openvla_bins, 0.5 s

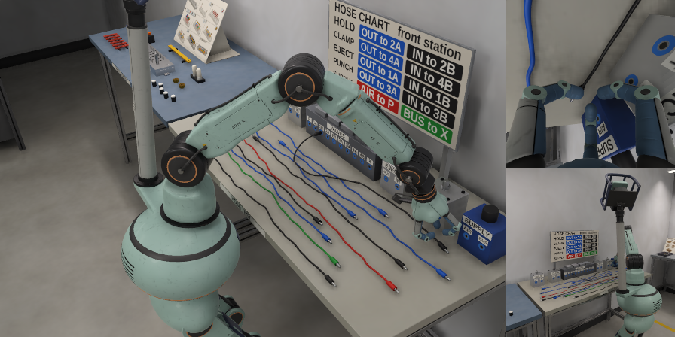R 500 173 1419, 43 71 56, 83 -55 6, 23, tips 0 -20 133, 17 10 133, -17 10 133. Base. Camera 1004, -7 -83 -56

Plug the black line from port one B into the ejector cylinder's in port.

129 142 140 128 129 128 43 128 128 128 128 128 128 128 128 128 128 128 128
